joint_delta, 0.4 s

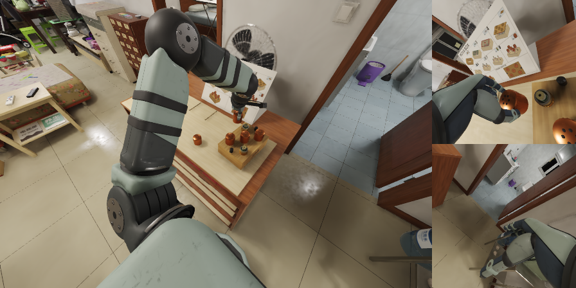R joints 157 1 -82 118 -66 -21 -30, 345 -460 288, 1 -1 -100, 100 -4 1, 81, tips 13 -10 103, 18 89 104, 3 90 105, -11 90 102. L joints 142 18 13 99 41 -5 15, 565 333 169, 0 0 -100, -76 -65 -1, 26, tips 13 -12 105, 12 -64 105, 6 -37 56, -8 -35 50. Torso joints 710. Base. Head 43 52. Camera 108 51 616, 45 42 -79, 68 -73 0

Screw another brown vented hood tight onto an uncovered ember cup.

R502499498502499499499500 L432390554383616377657485t500494499i501506499m500500500r500500500 B500500500
